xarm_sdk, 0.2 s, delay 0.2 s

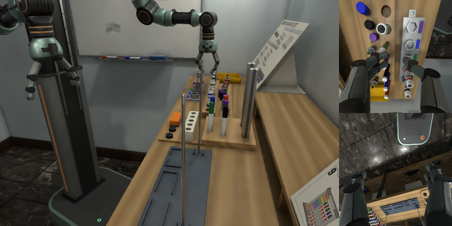R 244 -241 998, 0 0 -100, 0 100 0, 126, tips 0 -75 146, 12 74 147, -12 74 147. L 458 433 933, 3 0 -100, -96 -29 -2, 30, tips 0 24 146, 12 -23 146, -12 -23 146. Base. Camera 895 -613 1201, -49 77 -41, 85 53 -2
right.set_servo_cartesian([243.6, -240.9, 997.7, -179.9, -0.1, 180.0])
right.set_gripper_position(850)
right.move_thumb(0.0, -74.9, 145.6)
right.move_index(11.5, 73.6, 146.7)
right.move_middle(-11.5, 73.6, 146.7)
left.set_servo_cartesian([458.4, 433.4, 933.2, -178.6, -0.3, -73.2])
left.set_gripper_position(205)
left.move_thumb(0.0, 24.2, 145.6)
left.move_index(11.5, -23.0, 146.4)
left.move_middle(-11.5, -23.5, 146.1)
base.move(0.0, 0.0, 0.0)

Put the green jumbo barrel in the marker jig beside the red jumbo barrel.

right.set_servo_cartesian([243.1, -241.1, 997.5, -179.9, -0.1, 180.0])
left.set_servo_cartesian([503.7, 386.3, 929.2, -178.1, -0.3, -71.4])
left.set_gripper_position(203)
left.move_thumb(0.0, 24.0, 145.5)
left.move_index(11.5, -23.4, 146.4)
left.move_middle(-11.5, -23.8, 146.1)
base.move(0.0, 0.1, 0.0)
